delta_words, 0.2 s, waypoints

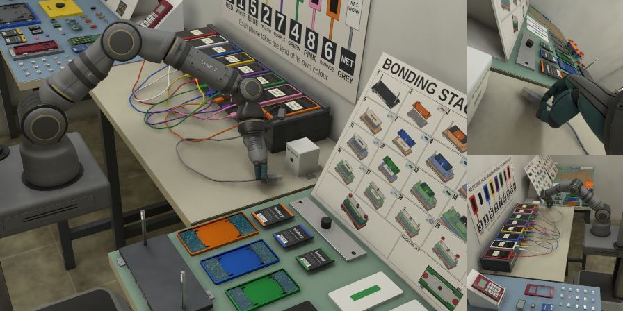R 86 789 1132, 16 99 -5, -1 -5 -100, 0, tips 14 32 90, 16 44 92, 5 38 53. Base. Camera 802, 1 54 84, 100 -2 0

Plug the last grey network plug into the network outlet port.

R left 9 up 5 away 11 tipaway 16 ccw 5 tipleft 4 open 1t502511494i503490493m500500499 B500500500
